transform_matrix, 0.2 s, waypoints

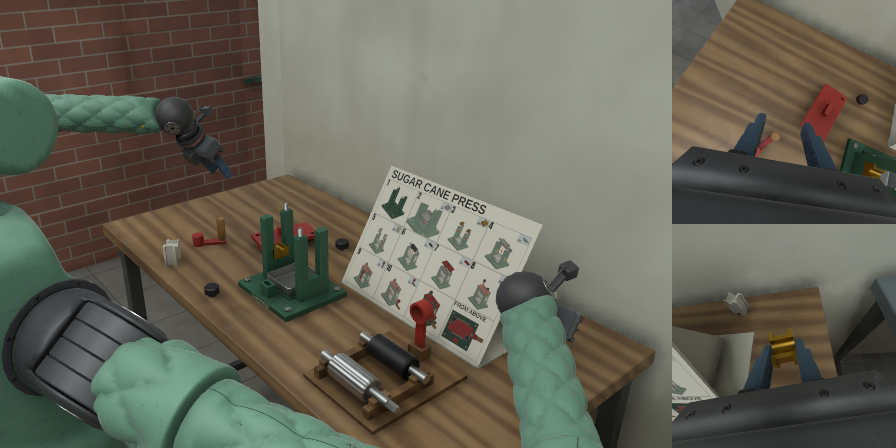R 772 -581 109, 76 -9 -64, -12 -99 0, 31. L 811 330 204, 57 -4 -82, -5 -100 1, 50. Base. Camera -270 -845 784, 73 54 -42, 59 -80 0
right matrix: 0.634 -0.119 0.764 0.772 -0.074 -0.993 -0.093 -0.581 0.770 0.003 -0.638 0.109; gripper: 0.031
left matrix: 0.817 -0.053 0.574 0.811 -0.039 -0.999 -0.037 0.330 0.575 0.007 -0.818 0.204; gripper: 0.050
base: 0.000 0.000 0.000

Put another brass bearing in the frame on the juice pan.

right matrix: 0.639 -0.080 0.765 0.726 -0.052 -0.997 -0.060 -0.553 0.767 -0.001 -0.641 0.129; gripper: 0.000
left matrix: 0.816 -0.059 0.575 0.811 -0.044 -0.998 -0.040 0.330 0.576 0.007 -0.817 0.204
base: 0.000 0.000 -0.001
